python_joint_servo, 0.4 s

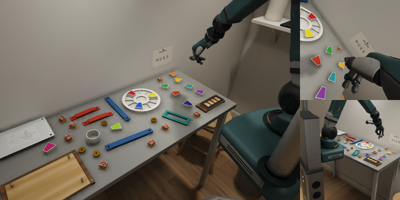R joints 0 15 120 15 -22, 549 5 203, -7 -23 -97, 94 31 -14, 0, tips 43 83 85, 20 39 115, 5 35 99. Torso joints 642. Base. Camera -237 599 672, 74 -31 -60, -37 -93 3
arm.servo_j([-0.007, 0.255, 2.088, 0.263, -0.388])
arm.gripper.move(0.000)
arm.move_thumb(0.043, 0.083, 0.085)
arm.move_index(0.020, 0.039, 0.115)
arm.move_middle(0.005, 0.035, 0.099)
torso.move(0.642)
base.move(0.000, 0.000, 0.000)

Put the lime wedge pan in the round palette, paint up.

arm.servo_j([-0.042, 0.344, 2.033, 0.414, -1.017])
arm.move_thumb(0.053, 0.087, 0.076)
arm.move_index(0.019, 0.035, 0.111)
arm.move_middle(0.006, 0.027, 0.083)
